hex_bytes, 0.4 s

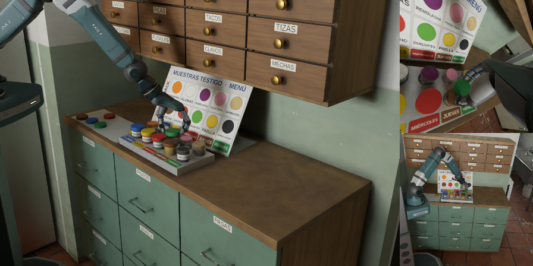R -92 538 1341, -1 100 1, 100 1 1, 46, tips 15 16 124, 21 77 125, 4 77 125. Base. Camera 1500, 0 38 92, 100 0 0

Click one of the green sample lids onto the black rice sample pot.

5AD97C8F87EE7FF8DB8A07F67AC80C8028378067FF80D804800800800
